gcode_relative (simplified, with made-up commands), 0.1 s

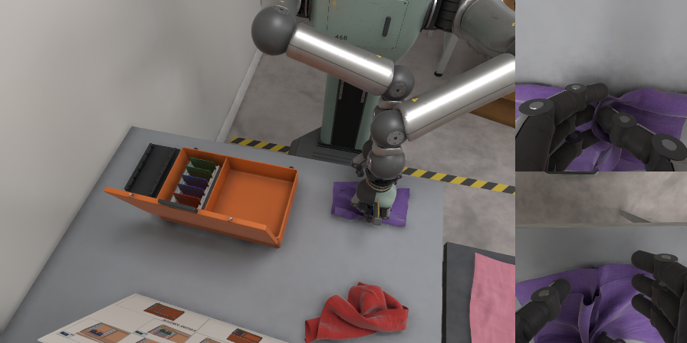R 451 113 49, 0 4 -100, -8 100 4, 55, tips 0 -37 145, 23 36 147, 0 36 147, -23 36 147. L 563 114 35, -1 2 -100, 5 -100 -2, 0, tips 0 5 142, 23 -3 144, 0 -12 147, -23 -4 144. Base. Camera 1040 26 896, -51 -23 -83, -29 95 -9

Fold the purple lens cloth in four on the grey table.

T1 G91 G1 X-0.6 Y0.3 Z1.2 A0.0 B0.0 C0.0 S55.7
T2 G91 G1 X-0.1 Y-0.1 Z-1.9
